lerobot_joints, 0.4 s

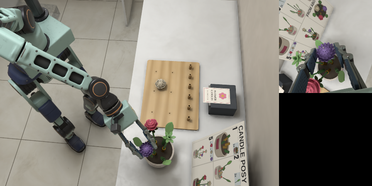R joints 43 44 49 107 75 -25 107, 693 -62 225, 67 -5 -74, -34 -91 -25, 48. Torso joints 420. Camera 916 -268 1162, -35 34 -87, 78 62 -7
{"j1.pos": 42.6, "j2.pos": 44.1, "j3.pos": 49.2, "j4.pos": 106.9, "j5.pos": 74.8, "j6.pos": -24.8, "j7.pos": 106.6, "grip.pos": 35, "t1.pos": 420.3}

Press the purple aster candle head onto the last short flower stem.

{"j1.pos": 42.0, "j2.pos": 45.7, "j3.pos": 48.8, "j4.pos": 106.2, "j5.pos": 72.4, "j6.pos": -25.4, "j7.pos": 108.1, "grip.pos": 28, "t1.pos": 420.3}
